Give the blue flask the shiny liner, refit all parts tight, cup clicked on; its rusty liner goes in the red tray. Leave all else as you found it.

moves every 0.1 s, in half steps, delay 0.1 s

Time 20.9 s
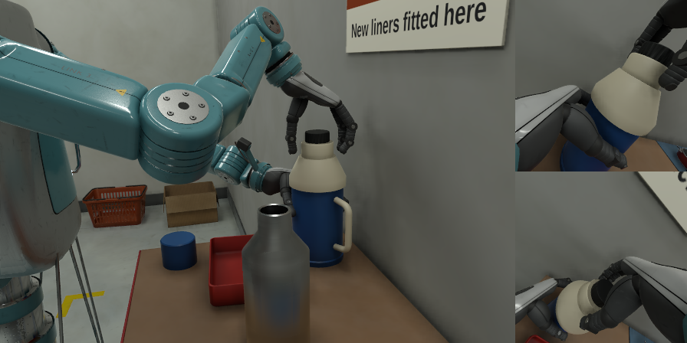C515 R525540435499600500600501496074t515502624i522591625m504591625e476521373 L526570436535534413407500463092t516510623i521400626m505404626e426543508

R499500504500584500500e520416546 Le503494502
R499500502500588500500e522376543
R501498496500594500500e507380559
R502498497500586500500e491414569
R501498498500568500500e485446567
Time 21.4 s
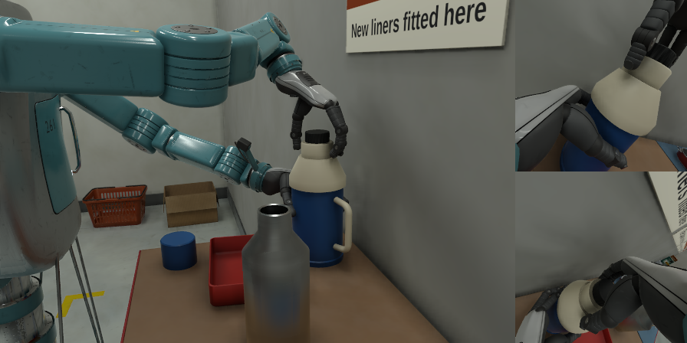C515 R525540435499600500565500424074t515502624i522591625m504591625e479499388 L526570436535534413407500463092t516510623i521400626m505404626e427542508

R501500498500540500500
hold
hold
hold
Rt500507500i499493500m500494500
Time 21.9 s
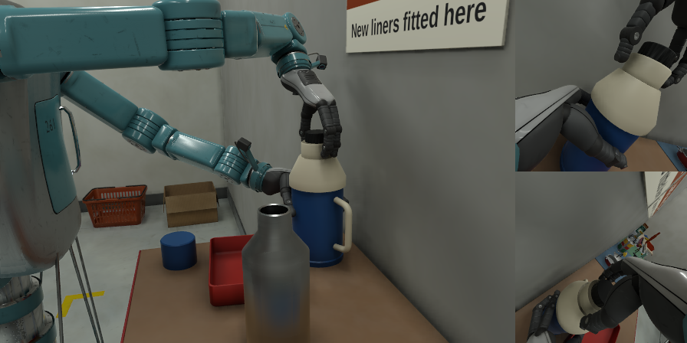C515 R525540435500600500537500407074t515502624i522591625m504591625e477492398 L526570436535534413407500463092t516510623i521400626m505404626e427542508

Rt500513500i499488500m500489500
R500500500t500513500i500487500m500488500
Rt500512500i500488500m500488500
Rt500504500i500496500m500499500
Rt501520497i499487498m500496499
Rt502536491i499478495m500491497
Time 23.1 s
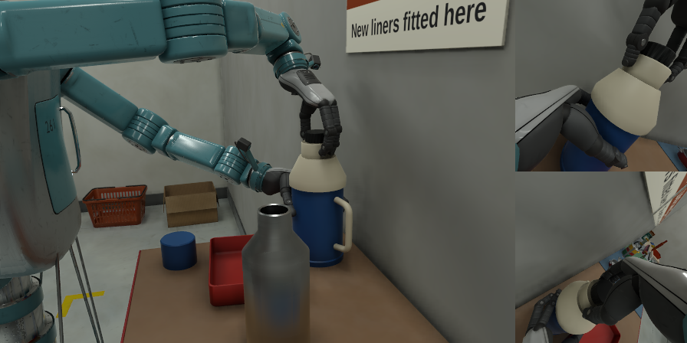C515 R525540435500600500549500413050t518514625i521579625m504578625e478490394 L526570436535534413407500462092t516510623i521401626m505404626e427543508

R502500501500442500500
R502500501500426500500e510484429
R501502498500410500500t498541487
R501502498500398500500
R501500498500394500500
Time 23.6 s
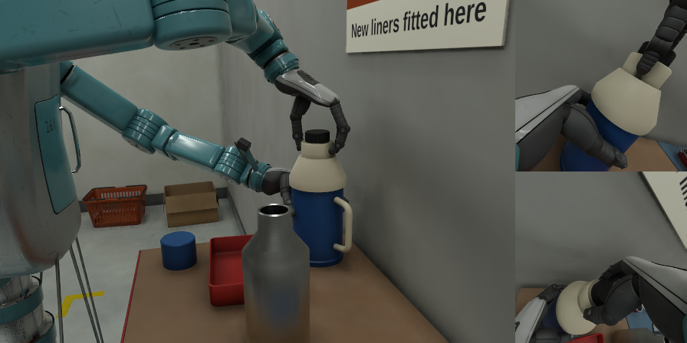C515 R525540435500600500596500471050t515515624i521579625m504579626e480485372 L526570436535534413407501463092t516510623i521401626m505404626e427543508

R501500498500394500500
R501500498502396501500
R501500498502398501500
R501500498500404500500e490514454 Lt499461502i499520503
R503500500500408500500
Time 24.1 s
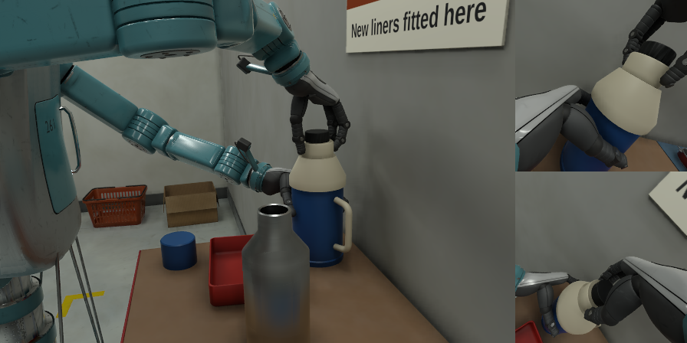C515 R525540435500600499579500561050t515515624i521579625m504579626e478488353 L526570436535534413407501463092t516510623i521401626m505404626e427543508

R503500500502410501500
R504500498502412501500
R504500498500410500500
R504500501500406500500t503540487m500485496
R502500501500412503500
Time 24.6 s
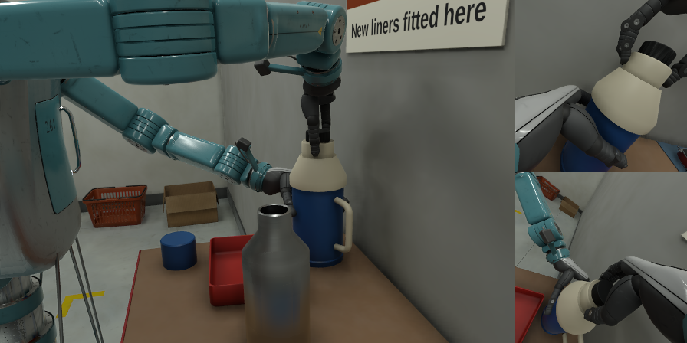C515 R525539435501600500508500600050t515515624i522579625m504579626e479496357 L526570436535534413407500463092t516510623i521400626m505404626e427542508

R502502501500422503500
R499502502500446500500
R499500502500476500500
hold
hold
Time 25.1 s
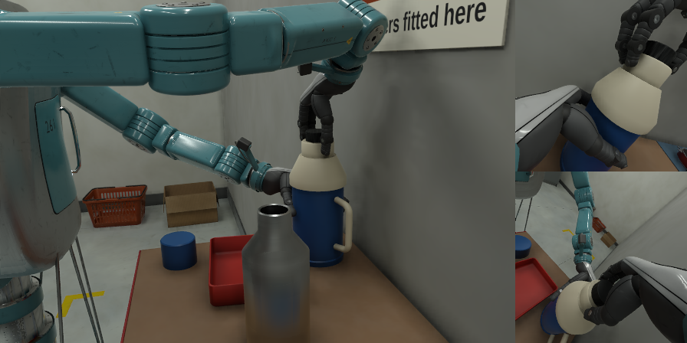C515 R525539435501600500469500595050t515515624i521579625m504579626e481497369 L526570436535534413407500463092t516510623i521400626m505404626e427542508

Rt502539489i499473494m501486496
R502502501t501519497i499487498m501493498
Rt500499500i499500500m499500500
Ri500501500m500501500
Rt500499500i500502500m500502500
Rt499499500i500502500m500502500
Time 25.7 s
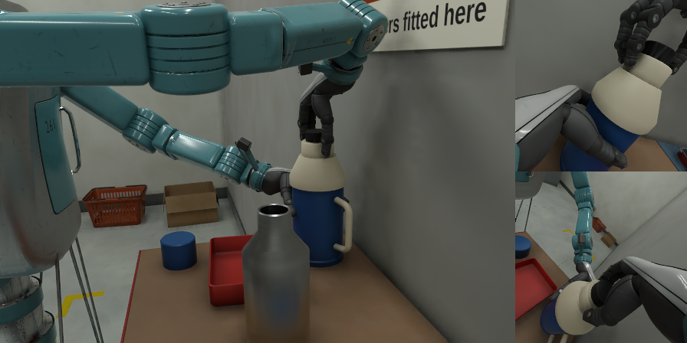C515 R525540435501600500469500595055t516511624i522581625m504581626e481497370 L526570436535534413407500463092t516510623i521400626m505404626e427542508

Rt499498500i500503500m500503500
Rt499491499i500509500m500508500
R500498500499504502500i500509500m500509500
R501498498499524502500t500495500i500505500m500505500e498492473
R501500498500546500500t500500501i499499500m500501500
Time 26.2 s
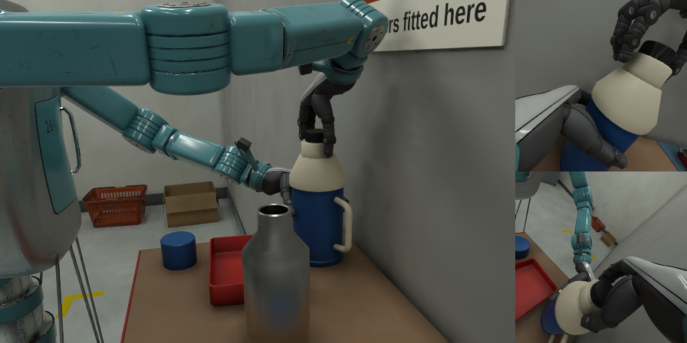C515 R525539435500600500476500597072t515503624i522591626m504590626e481496368 L526570436535534413407500463092t516510623i521400626m505404626e427542508

R501500498500570500500
R500500500500588500500t500501500
R499498502501592498500e485466438
R499500502503590500500
R499500502502588501500
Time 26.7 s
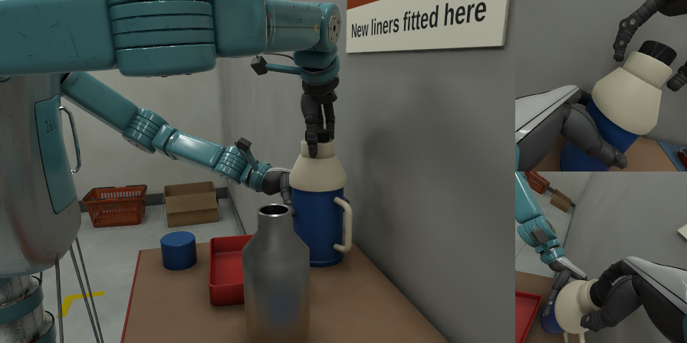C515 R525539435501600499548500587070t515504624i521589626m504589626e478490352 L526570436535534413407500463092t516510623i521400626m505404626e427543508

R499500502502588501500e501488506
R499500502502592501500
R502502501502598501500
R504498501501600498500
R502500501500602497500
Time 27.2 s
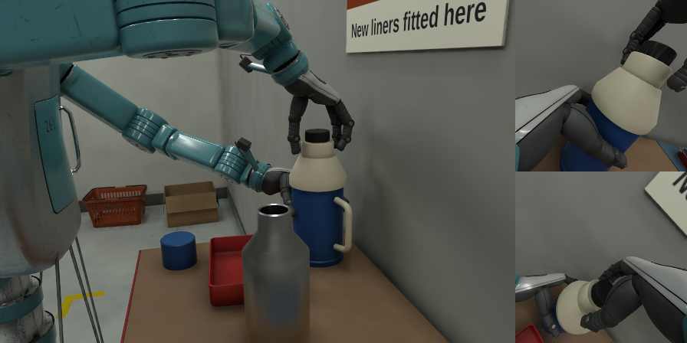C515 R525539435500600500598500521070t515504624i521589626m504589626e479488359 L526570436535534413407500463092t516510623i521400626m505404626e427542508

R500500500500604500500e509488589
R500502500499604502500e503486596
R503500500500602500500
R500500500500602500500
R500502500499596502500e486512599
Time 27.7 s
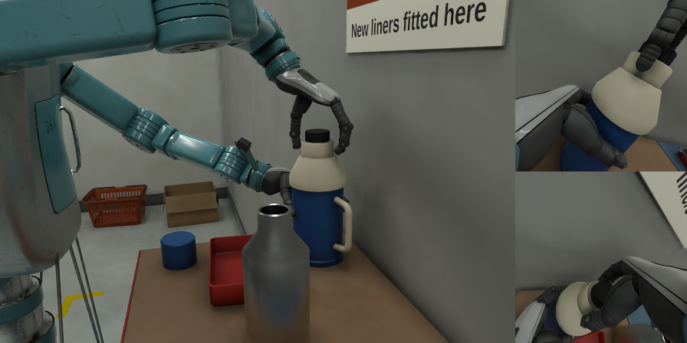C515 R526539435500600501580500440070t515504624i521589626m504589626e480486379 L526570436535534413407500463092t516510623i521400626m505404626e427542508

R499502502499582502500
R499500502498560499500e482502568
R498500499498530499500
hold
R501500498500500500500
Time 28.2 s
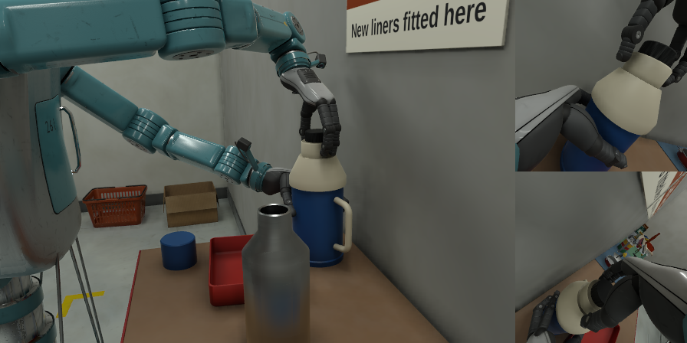C515 R525539435500600500537500407070t515504624i521589626m504589626e477488398 L526570436535534413407500463092t516510623i521400626m505404626e427543508

hold
R502502501t500505500i500497500m500496500
Rt500510500i500491500m500490500
Rt500512500i500489500m500488500
Rt500511500i500489500m500488500
Rt500502500i500499500m500499500
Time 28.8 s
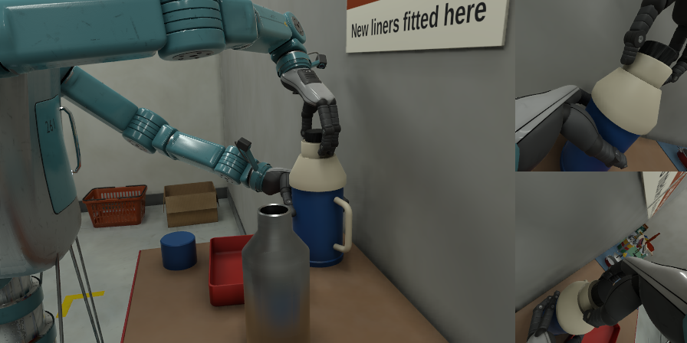C515 R525539435500600500538500407053t515512625i521580626m504579626e477488398 L526570436535534413407500463092t516510623i521400626m505404626e427542508

Rt501518497i500490498m501495498
Rt502533492i500480496m501490496
Rt503540489i499475494m501486496
R500502500500492500500
R500502500500470500500t503540487i499472493m500484496
R501500498500446500500
R501500498502422501500
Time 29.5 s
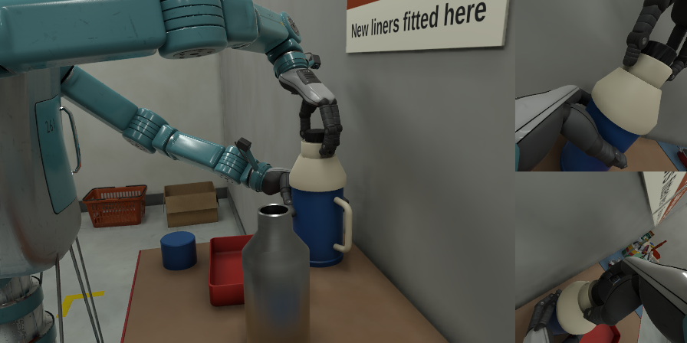C515 R525539435500600500556499417050t516515624i521580625m503579625e478487391 L526570436535534413407500463092t516510623i521400626m505404626e427543508

R503500500502406501500e513480406
R501500498500398500500
R501502498500398500500
R501500498500398500500e497500406
R503500500502398501500
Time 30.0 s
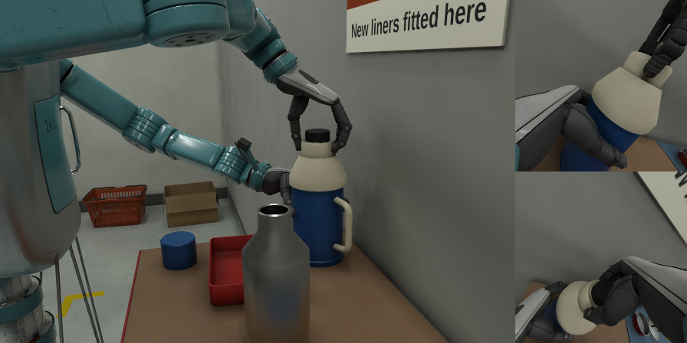C515 R525539435500600500600500493049t516515624i521579625m503579625e480484366 L526570436535534413407500463092t516510623i521400626m505404626e427542508

R503500500502398501500
R503500500500400500500e488510437 Lt499462502i499519503
R503500500500406500500
R503500500502410501500
R503500500502412501500
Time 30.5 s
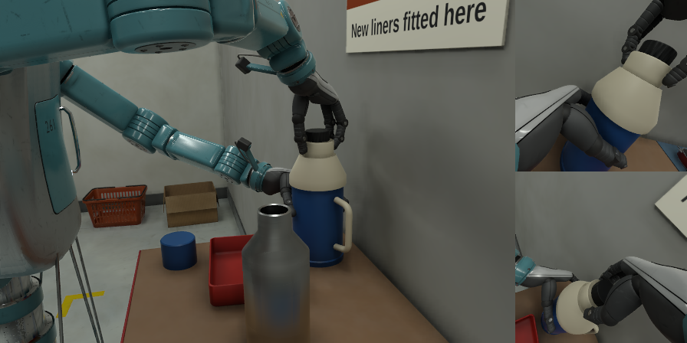C515 R525539435500600499568500573049t516515624i521579625m503579625e478488352 L526570436535534413407500463092t516510623i521400626m505404626e427542508

R503500500500414500500
R504500501500412500500
R504500501499408502500t501540487
R503500500500412500500
R502502501500422500500
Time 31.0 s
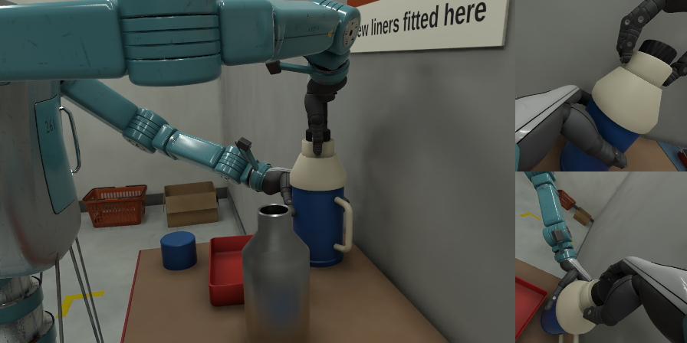C515 R525539435500600500502500600049t517515624i521579625m503579625e479495357 L526570436535534413407500463092t516509623i521400626m505404626e427542508

R500502500499444502500
R499500502499472502500
hold
hold
R502502501t500531492i499479496m501488497
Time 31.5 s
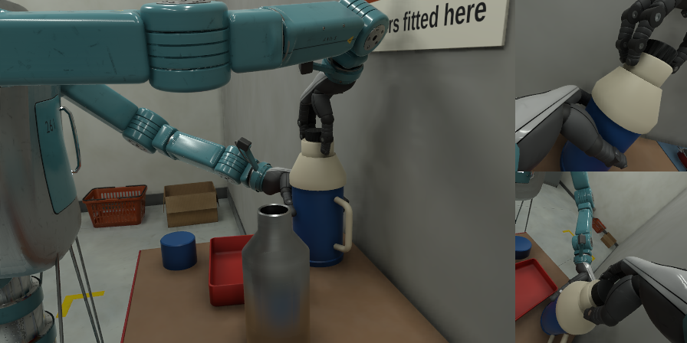C515 R525539435500600500469500595049t516515624i521579625m503579625e481496369 L526570436535534413407500463092t516509623i521400626m505404626e427542508

Rt500511499i500493500m501496500
R503504500t500499500i500501500m500501500
Rt500499500i500501500
Rt500499500i500502500m499502500
Rt499499500i500502500m500502500
R500500500t499495500i499505500m500506500
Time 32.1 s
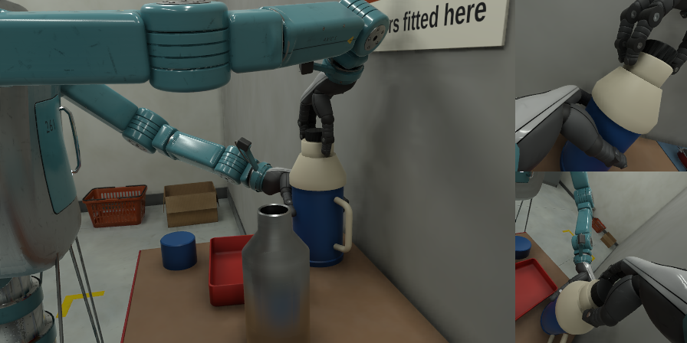C515 R525539435500600500469500595055t517511624i522582625m503581625e481496370 L526570436535534413407500463092t516509623i521400626m505404626e427542508

R500498500500504500500t499489500i499512500m500510500
R500496500500524500500t499493500i499508500m501507500e499490469
R501498498500548500500t499497500i500502500m501502500
R501498498500570500500t500501500i500497500
R500500500500586500500
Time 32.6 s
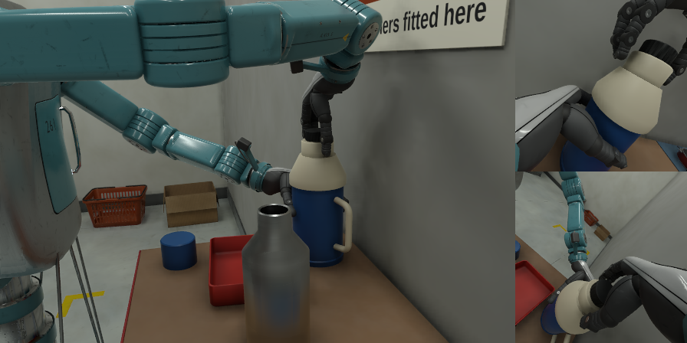C515 R525539435500600499493501600072t515503624i521591626m504589625e480495360 L526570436535534413407500463092t516509623i521400626m505404626e427542508

R499500502502590501500t500501500
R499500502503588500500e490460467
R499500502503586500500
R500500500502588501500e499482502
R500500500502590501500
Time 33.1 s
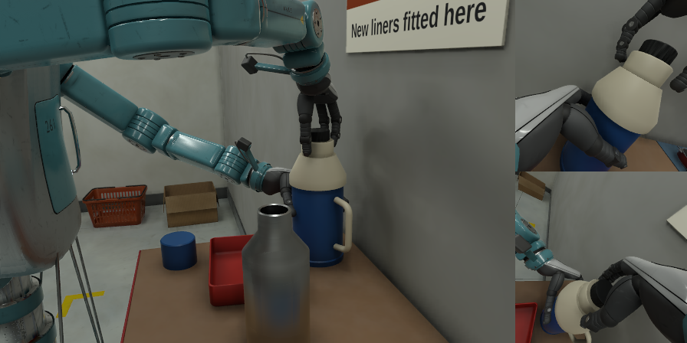C515 R525539435501600500561500579070t515504624i521589626m504589625e478487352 L526570436535534413407500463092t516509623i521400626m505404626e427542508

R502500501500596500500
R502498501500600500500
R502500501500602500500
R502500501500604500500
R502500501500604500500e505490598
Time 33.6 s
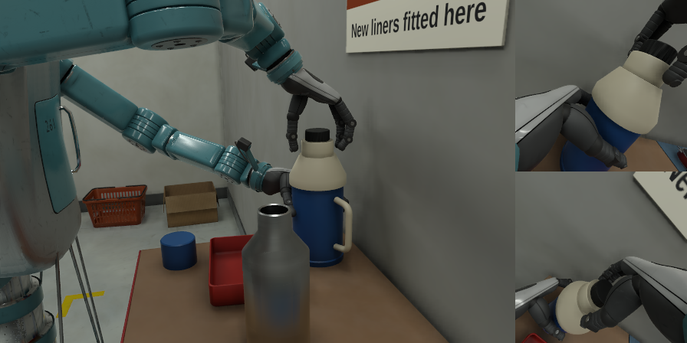C515 R525539435500600500600500495070t515504624i521589626m504589625e480485368 L526570436535534413407500463092t516510623i521400626m505404626e427542508

R500502500500602500500
R500500500498602499500e492504603
R500502500499598502500
R499500502499584502500
R499502502500564500500
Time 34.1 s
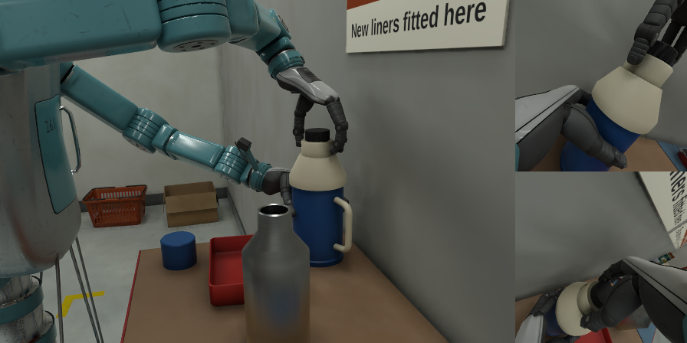C515 R525539435500600500563500422070t515504624i521589626m504589625e479486389 L526570436535534413407500463092t516509623i521400626m505404626e427542508

R500502500500534500500
hold
hold
R500500500
Rt500504500i500497500m500496500
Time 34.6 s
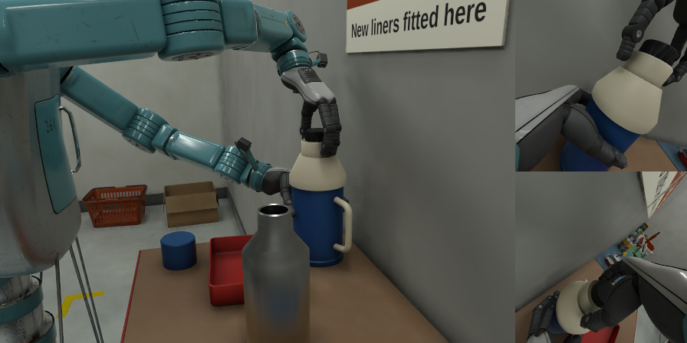C515 R525539435500600500537500407070t515504624i521589626m504589625e477488398 L526570436535534413407500463092t516510623i521400626m505404626e427542508

Rt500509500i500492500m500490500
Rt500512500i500489500m500488500
R502502501t500511500i500489500m500488500
Rt500501500i500496500m500499500
Rt501517498i500491499m500495499
Rt502532493i500482496m500490497
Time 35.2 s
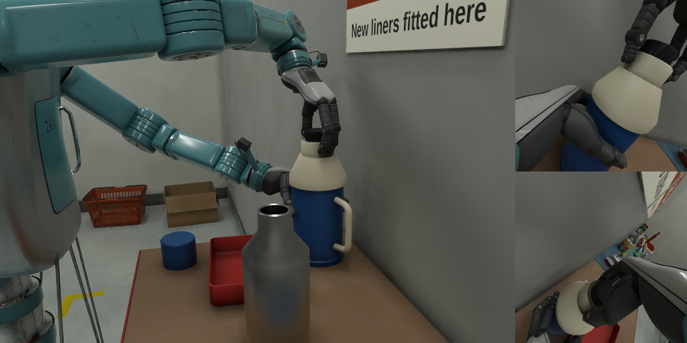C515 R525539435500600500537500407051t516513624i521579626m504579626e477488398 L526570436535534413407500463092t516510623i521400626m505404626e427542508

Rt503541489i499475494m500486496
R500502500500494500500t503539489
R500502500500472500500t503541487i499473493m501483495e509488469
R501502498500446500500
R501502498500422500500
R501500498500406500500
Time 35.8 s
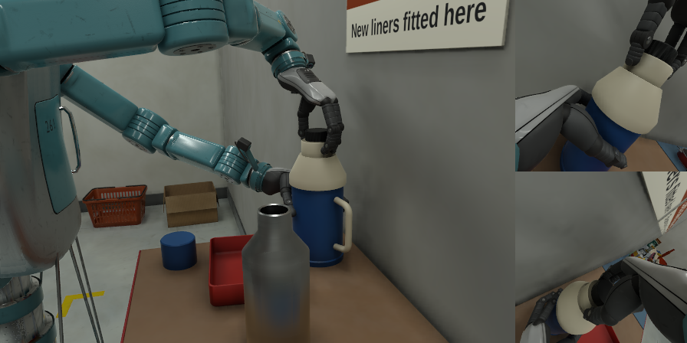C515 R525539435500600500568500426050t516514624i521579625m504579625e479486387 L526570436535534413407500463092t516509623i521400626m505404626e427542508

R501500498500400500500e508482402
R501500498502400501500
R501500498502398501500
R503502500500398500500e492504410
R503502500500398500500
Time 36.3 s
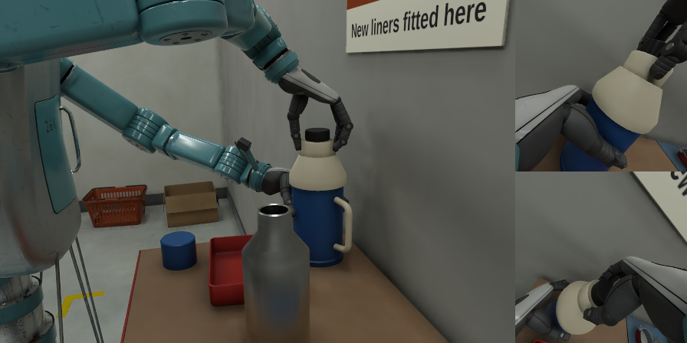C515 R525539435500600500600500510050t516514624i521579625m504578625e480484363 L526570436535534413407500463092t516509623i521400626m505404626e427542508

R501500498500400500500
R501500498502404501500
R503500500502410501500
R503500500502414501500
R503500500500414500500
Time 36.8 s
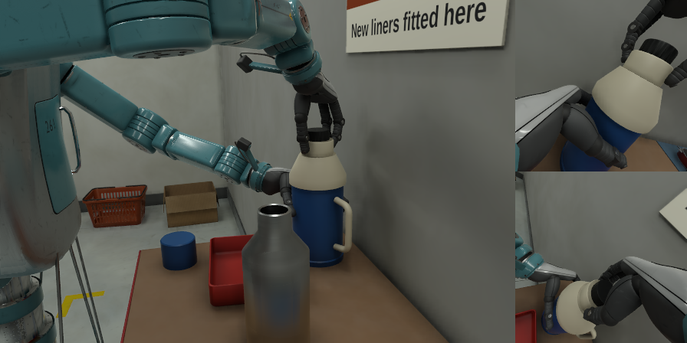C515 R525539435500600500564500577050t516514624i521579625m504578625e478488352 L526570436535534413407500463092t516509623i521400626m505404626e427542508

R503500500500412500500
R503500500500408500500e512524550
R503500500500410500500
R502500501500420500500
R502500501500440500500t501541487m501484496
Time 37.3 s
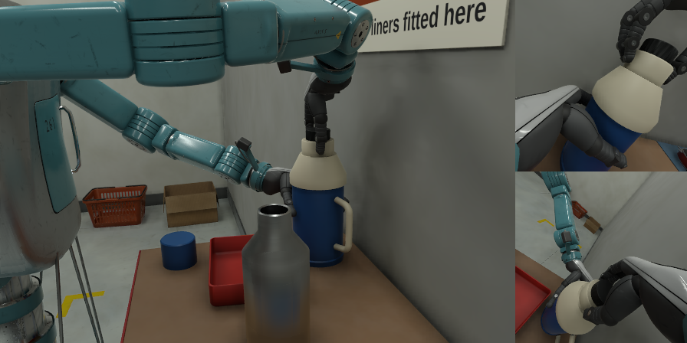C515 R525539435500600500489500599050t517514624i521579625m504578625e480495361 L526570436535534413407500463092t516509623i521400626m505404626e427542508

R500500500498470499500
hold
R500500500500498500500
R502500501
hold
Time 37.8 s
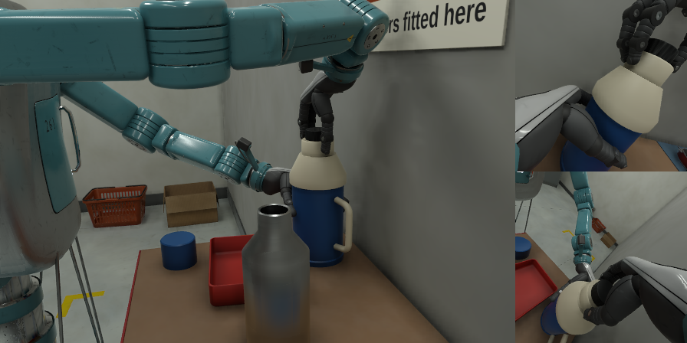C515 R525539435500600501469499595050t516514624i522579625m504579625e481496370 L526570436535534413407500463092t516509623i521400626m505404626e427542508

hold
R502502501t500524496i499485498m500491498
Rt500502500i500499500m500499500
Rt500499500i500501500m500501500
Rt500499500i500501500m500502500
Rt500499500i500502500m500502500
Rt500499500i500502500m500503500 Li500518503m499518500
Rt499493499i500508500m500507500
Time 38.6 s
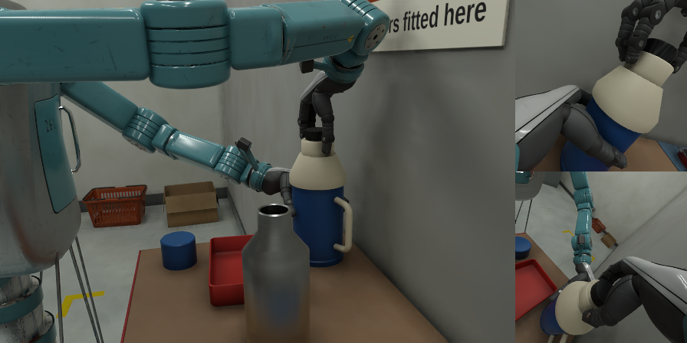C515 R525539435500600500469500595055t516511625i522581626m504581625e481496370 L526570436535534413407500463092t516509623i521400626m505404626e427542508

R500498500498504499500t499490499i499510500m500509500
R501498498498524499500t499494500i499506500m500505500
R501498498500548500500t499499501i499501500
R501500498500572500500e490486426
R500500500500586500500t500502500i500499500
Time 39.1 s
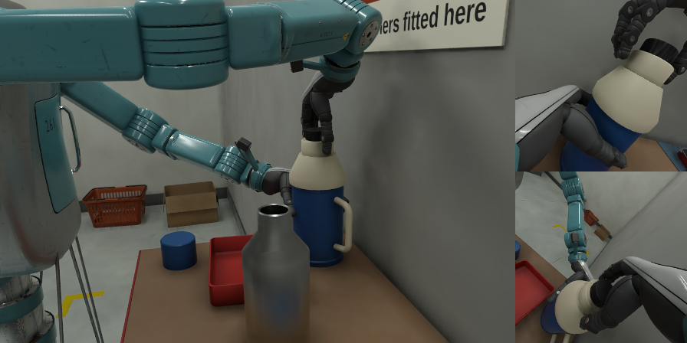C515 R525539435500600499493501600072t515503625i521590626m504589626e480494360 L526570436535534413407500463092t516510623i521400626m504404627e427542508

R497500500502590501500
R499500502503588500500
R499500502503586500500
R500500500502586501500e499480502
R500500500502590501500
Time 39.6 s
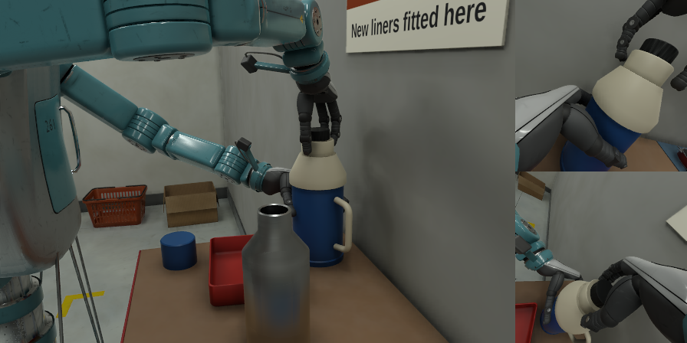C515 R525539435501600499561500579070t515505624i521589626m504589626e478488352 L526570436535534413407500463092t516509623i521400626m504404627e427542508

R502500501500596500500
R502500501500602500500
R502500501500602500500
R503498500501602498500e509488586
R502500501500602500500e503484594
